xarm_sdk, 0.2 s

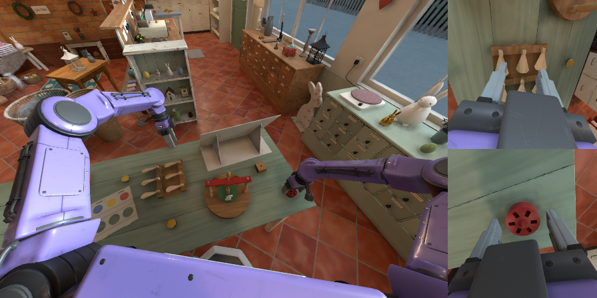R 476 -291 809, 0 0 -100, 29 -96 0, 76. L 565 319 982, -28 -25 -93, -90 -25 34, 50. Base. Camera 126 10 1530, 62 8 -78, 13 -99 0
right.set_servo_cartesian([475.8, -291.0, 808.9, -179.9, -0.1, 16.7])
right.set_gripper_position(688)
left.set_servo_cartesian([564.8, 319.2, 982.4, 159.7, -8.7, -71.2])
left.set_gripper_position(456)
base.move(0.0, 0.0, 0.0)

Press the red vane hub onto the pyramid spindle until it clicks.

right.set_servo_cartesian([475.8, -291.1, 797.3, -179.9, -0.3, 16.7])
left.set_servo_cartesian([564.5, 319.3, 982.8, 159.7, -8.7, -71.1])
